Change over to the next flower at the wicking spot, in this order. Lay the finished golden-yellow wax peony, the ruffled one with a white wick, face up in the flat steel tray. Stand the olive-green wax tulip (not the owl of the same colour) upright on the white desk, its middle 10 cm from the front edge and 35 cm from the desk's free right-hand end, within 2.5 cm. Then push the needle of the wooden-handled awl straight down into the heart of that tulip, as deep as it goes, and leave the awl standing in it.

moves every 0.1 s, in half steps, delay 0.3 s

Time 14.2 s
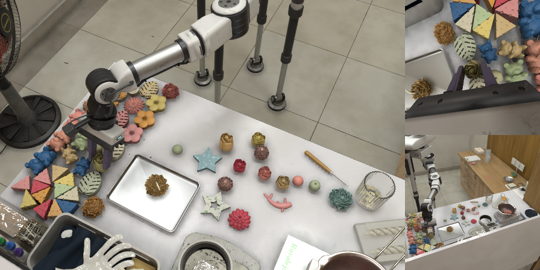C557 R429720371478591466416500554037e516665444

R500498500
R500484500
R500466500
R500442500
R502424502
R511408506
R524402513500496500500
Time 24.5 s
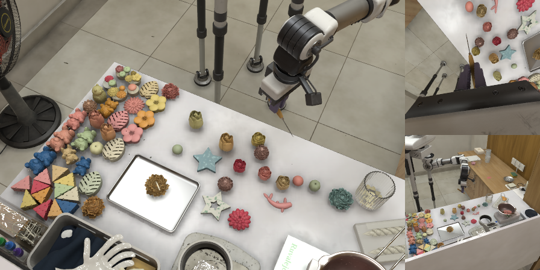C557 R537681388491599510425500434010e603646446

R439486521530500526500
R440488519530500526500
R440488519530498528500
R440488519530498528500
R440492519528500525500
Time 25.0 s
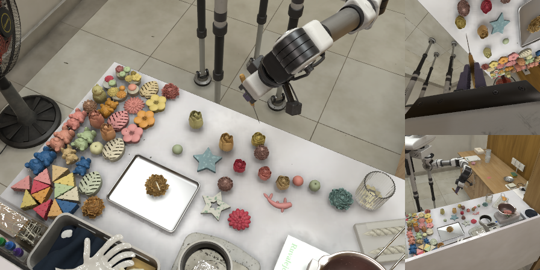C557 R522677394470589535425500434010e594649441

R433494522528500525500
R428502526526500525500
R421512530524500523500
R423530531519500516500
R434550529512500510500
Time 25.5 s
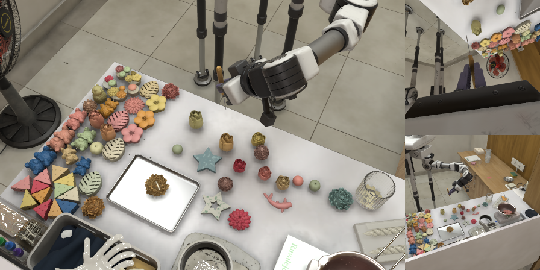C557 R506675399452569554425500434010e587659437

R456558520507500507500
R480556511
R495540503
R500520500
R500508500
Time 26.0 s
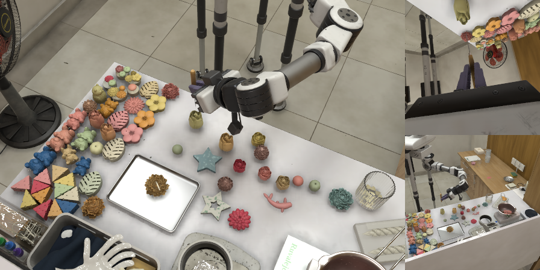C557 R492686405446558561425500434010e583670435

hold
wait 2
R502504498
R505510497
R505514497
R503512496
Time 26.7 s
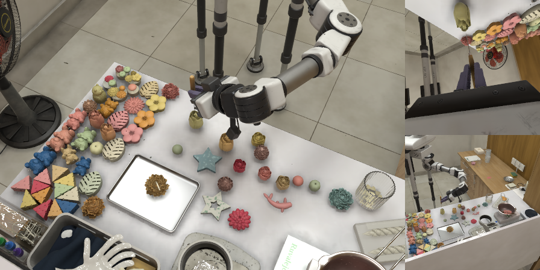C557 R492689405446558561425500434010e584672435

R502510498
R500510500
R500510500498500498500
R500510500
R500512500
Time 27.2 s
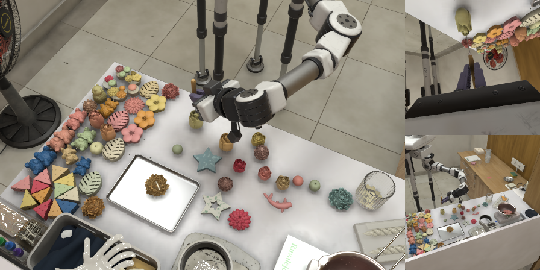C557 R493692404446558561425500434010e584673435

R500512500
R500514500
R500514500
R500514500
R500516500
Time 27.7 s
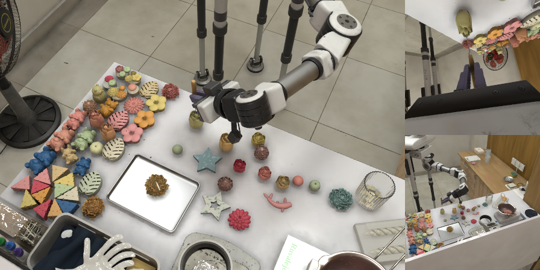C557 R493693405446558561425500434010e584673435

R500516500
R500516500
R500518500
R500518500
R498518500
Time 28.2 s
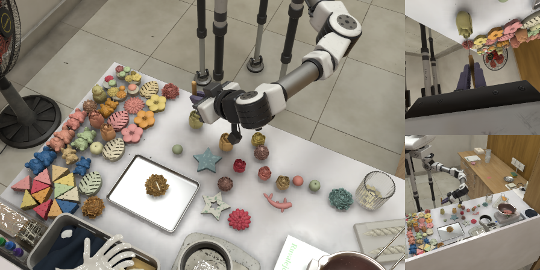C557 R493694405446558561425499434010e584674435

R498520500
R498520500
R500520500
R500522500
R498522500
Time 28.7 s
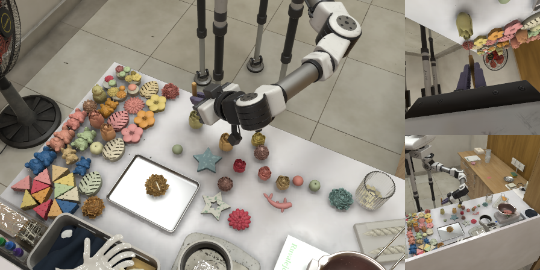C557 R493695405446558561425499434010e584675435

R498522500
R498522500
R500522500
R498522500
R498522500
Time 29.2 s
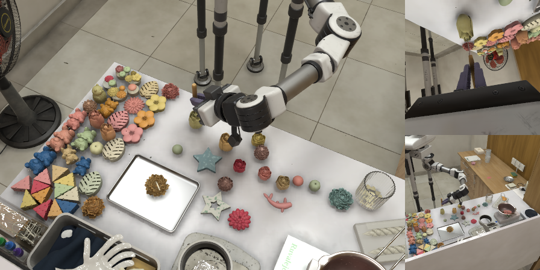C557 R493696404446558561425499434010e584675435

R498522500
R500522500
R500522500
R498522500
R498522500
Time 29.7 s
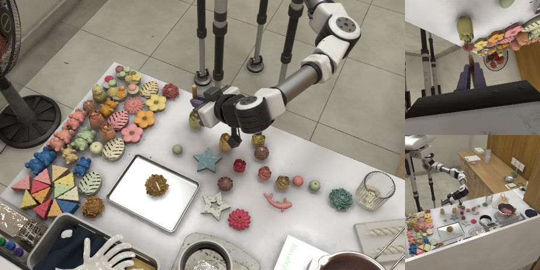C557 R493698404446558561425499434010e584676436

R498522500
R500522500
R500522500
R498522500
R498522500
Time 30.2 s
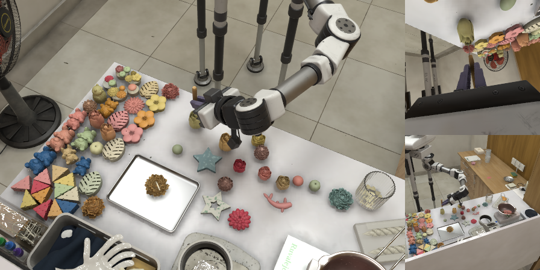C557 R493699404446558561425499434010e584677436

R498522500
R500522500
R500522500
R498522500
R498522500
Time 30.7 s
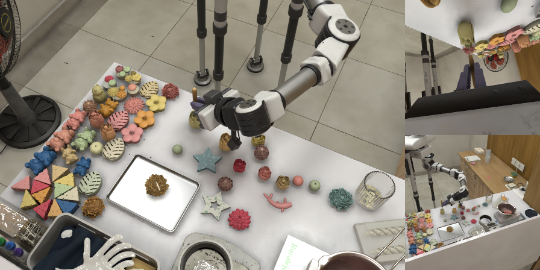C557 R493700404446558561425499434010e584677436

R498522500
R500522500
R500522500
R498522500
R498522500
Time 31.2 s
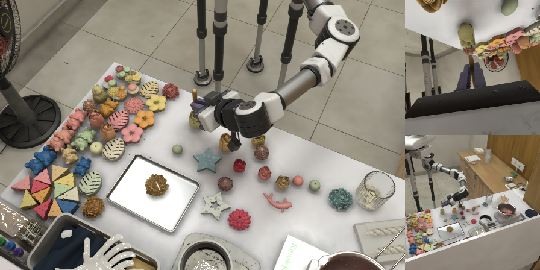C557 R493702404446558561425499434010e584678436

R498522500
R500522500
R500522500
R500522500
R498522500
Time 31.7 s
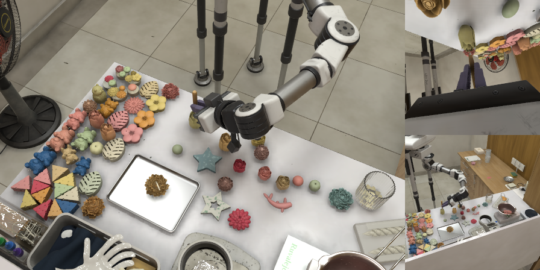C557 R493703404446558561425499434010e584679436

R498522500
R498522500
R500522500
R500522500
hold
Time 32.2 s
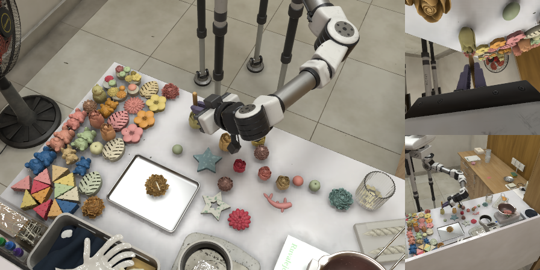C557 R493705404446558561425499434010e584679436

hold
R500512500
R500506498497500495530
hold
hold
hold
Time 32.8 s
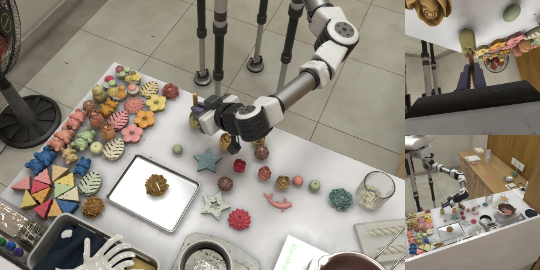C557 R493705404446558561425499434010e584679436

hold
hold
R502498498
R510490490
R520478479
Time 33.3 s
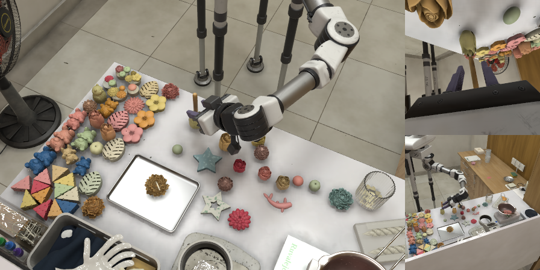C557 R493706404447559560425500434040e584679436

R531458465
R538442456
R538426456
R531422465
R521432475
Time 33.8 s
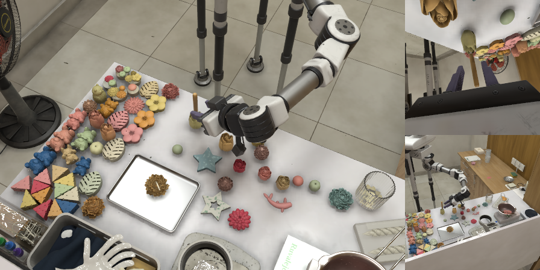C557 R497700399447559560425500434040e583674435

R513452484
R505476493
hold
hold
R502502500
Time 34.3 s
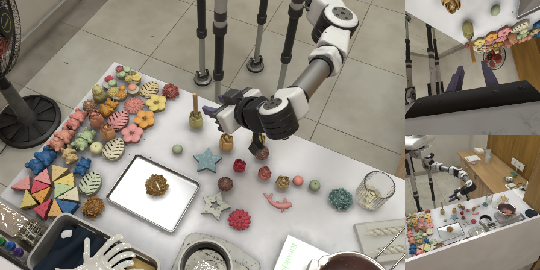C557 R504684392447560560425500434040e579665434

hold
hold
hold
hold
hold
hold
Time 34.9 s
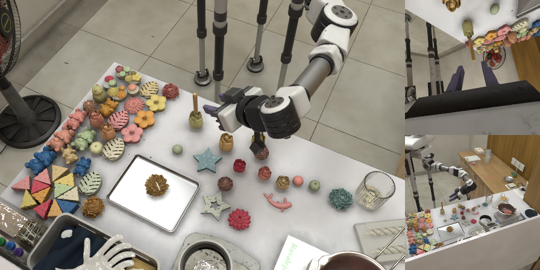C557 R504684392447559560425500434040e579665434

hold
hold
hold
hold
hold
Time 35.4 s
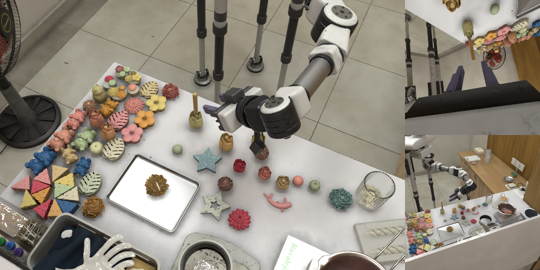C557 R504684392447559560425500434040e579665434

done
